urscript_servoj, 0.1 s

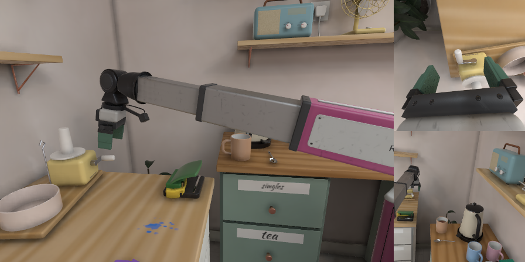R joints 58 100 199 166 5 -89 -24, 438 -781 138, 17 -11 -98, 56 83 0, 94. Camera 587 -75 342, -54 -80 -27, -82 57 -3
servoj([1.0202, 1.7471, 0.199, 0.166, 0.0894, -1.5577, -0.4222])
rq_move(0)

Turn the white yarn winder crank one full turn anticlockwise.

servoj([1.0188, 1.7376, 0.199, 0.166, 0.0803, -1.5456, -0.4145])
rq_move(76)
